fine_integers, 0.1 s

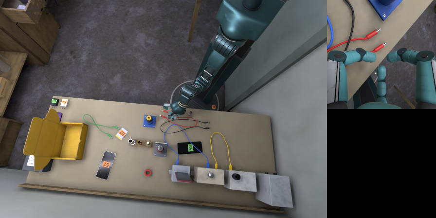R 410 -80 56, 18 -47 -87, -65 -72 25, 24, tips 0 -20 137, 17 10 136, -18 10 136. Base. Camera 688 71 1072, -24 -17 -95, -61 80 1
41044,-7994,5621,25535,-8928,4683,2417,0,-2045,13666,1745,1008,13646,-1780,1028,13642,0,0,0

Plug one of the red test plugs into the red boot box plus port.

41117,-8062,5444,25525,-8905,4708,2399,0,-2040,13674,1750,1053,13661,-1809,1029,13657,-26,0,-3
